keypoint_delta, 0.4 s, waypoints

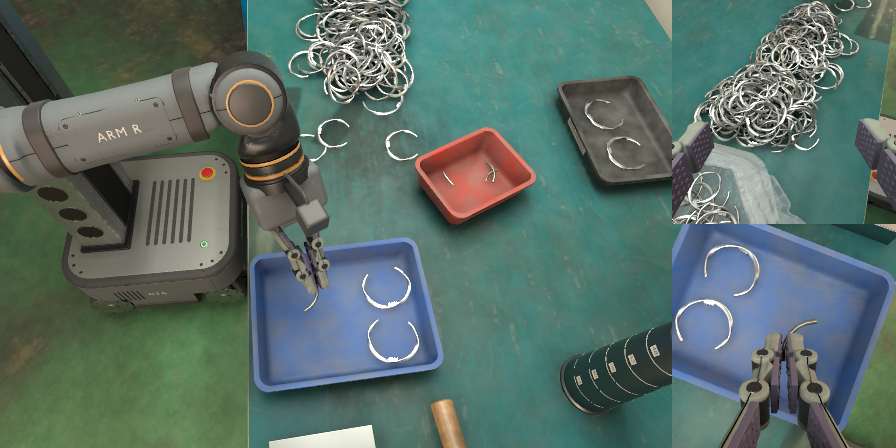R -32 514 217, 23 87 -44, -89 0 -47, 3. L -53 376 1014, 34 60 -72, -90 -2 -44, 106. Camera 1347, -1 87 49, 100 1 0

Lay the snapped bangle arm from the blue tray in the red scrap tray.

R609491589521502529536502524 L500500500500500500500500500
